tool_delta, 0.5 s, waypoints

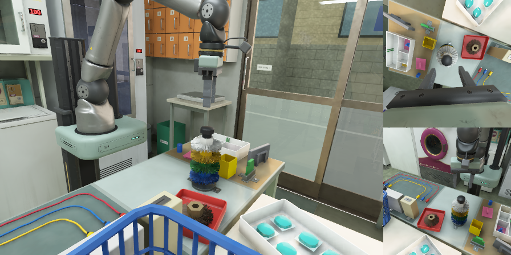R 55 125 633, 0 100 0, -25 0 -97, 57. Camera 399, 1 31 95, 100 -4 0

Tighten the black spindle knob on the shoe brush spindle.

done
